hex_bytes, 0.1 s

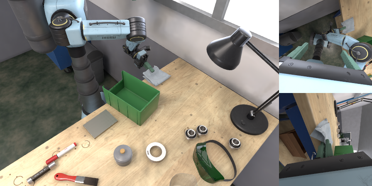R 71 787 855, 63 30 -72, 20 -95 -22, 3. L -35 406 1015, 0 100 0, 15 0 -99, 110. Camera 804, 0 76 66, 100 0 0

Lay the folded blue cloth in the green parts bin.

800800800800800800FFF800800800800800800000
